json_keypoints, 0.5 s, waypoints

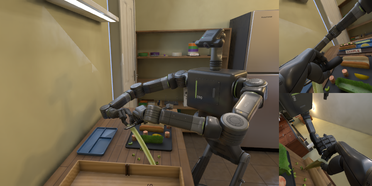R 482 -194 997, 6 86 -50, -29 49 82, 7, tips 15 33 124, 23 55 125, 6 55 126, -10 43 56, -22 42 51. L 422 -154 1018, -31 -46 -83, 9 86 -51, 19, tips 15 -30 123, 22 -65 126, 4 -64 126, -11 -64 122, -24 -51 106. Base. Camera 967 535 1404, -58 -77 -26, -79 61 -2
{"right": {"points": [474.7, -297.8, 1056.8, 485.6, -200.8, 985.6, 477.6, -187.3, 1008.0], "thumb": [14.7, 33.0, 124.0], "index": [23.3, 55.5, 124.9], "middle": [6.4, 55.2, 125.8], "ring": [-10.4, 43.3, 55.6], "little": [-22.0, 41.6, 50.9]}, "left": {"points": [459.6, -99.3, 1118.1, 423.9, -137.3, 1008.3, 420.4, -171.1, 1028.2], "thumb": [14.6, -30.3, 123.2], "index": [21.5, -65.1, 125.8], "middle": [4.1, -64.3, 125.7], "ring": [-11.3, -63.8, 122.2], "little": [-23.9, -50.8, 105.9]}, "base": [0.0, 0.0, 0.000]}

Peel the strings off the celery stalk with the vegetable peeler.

{"right": {"points": [474.6, -298.0, 1056.8, 484.4, -199.4, 988.5, 478.5, -189.5, 1004.9], "thumb": [14.7, 45.7, 120.2], "index": [22.7, 51.7, 123.4], "middle": [6.3, 50.3, 124.0], "ring": [-10.7, 43.6, 55.4], "little": [-21.5, 41.6, 50.9]}, "left": {"points": [458.6, -98.8, 1117.8, 422.4, -143.1, 1011.6, 420.2, -164.5, 1024.2], "thumb": [15.7, -57.1, 112.4], "index": [20.3, -52.7, 121.9], "middle": [4.0, -55.7, 122.1], "ring": [-11.0, -57.8, 120.4], "little": [-24.2, -50.6, 106.0]}, "base": [0.1, 0.0, 0.000]}
